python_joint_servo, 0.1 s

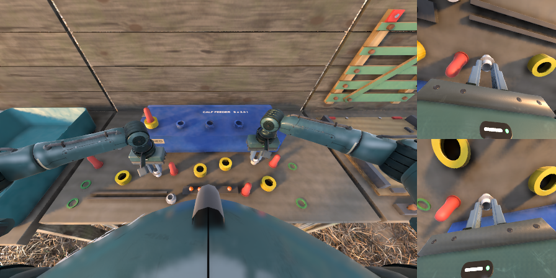R joints 65 45 -83 97 71 -81 52, 459 -208 48, 0 1 -100, 0 100 1, 23. L joints 61 52 -82 112 67 -83 60, 398 214 49, 0 1 -100, 0 100 1, 23. Torso joints 427. Base. Head 0 48. Camera 109 0 553, 67 0 -74, 0 -100 0
right.servo_j([1.138, 0.781, -1.449, 1.693, 1.247, -1.420, 0.915])
right.gripper.move(0.023)
left.servo_j([1.065, 0.903, -1.433, 1.947, 1.178, -1.447, 1.053])
left.gripper.move(0.023)
torso.move(0.427)
base.move(0.000, 0.000, 0.000)
head.move(-0.001, 0.835)

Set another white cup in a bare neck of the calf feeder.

right.servo_j([1.187, 0.802, -1.413, 1.739, 1.293, -1.489, 0.924])
right.gripper.move(0.018)
left.servo_j([1.127, 0.906, -1.386, 1.980, 1.249, -1.529, 1.061])
left.gripper.move(0.018)
head.move(0.000, 0.833)
